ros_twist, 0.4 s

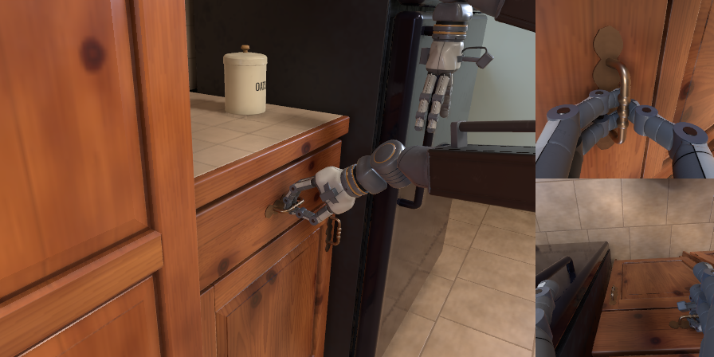R 597 -305 236, 0 0 -100, 0 100 0, 126, tips 0 -75 146, 12 74 147, -12 74 147. L 811 -116 45, 82 0 -57, -57 -1 -82, 0, tips 0 5 143, 12 -4 145, -12 -4 145. Camera 408 579 426, 52 -77 -37, -82 -57 2

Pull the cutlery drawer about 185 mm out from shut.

right_twist: {linear: {x: -0.002, y: 0.000, z: 0.001}, angular: {x: 0.00, y: 0.00, z: 0.00}}
right_gripper: {position: 0.126}
right_thumb: {thumb_x: 0.000, thumb_y: 0.000, thumb_z: 0.000}
right_index: {index_x: 0.000, index_y: 0.000, index_z: 0.000}
right_middle: {middle_x: 0.000, middle_y: 0.000, middle_z: 0.000}
left_twist: {linear: {x: -0.080, y: 0.000, z: -0.001}, angular: {x: 0.00, y: 0.00, z: 0.00}}
left_gripper: {position: 0.000}
left_thumb: {thumb_x: 0.000, thumb_y: 0.000, thumb_z: 0.000}
left_index: {index_x: 0.000, index_y: -0.001, index_z: 0.002}
left_middle: {middle_x: 0.000, middle_y: 0.000, middle_z: 0.000}
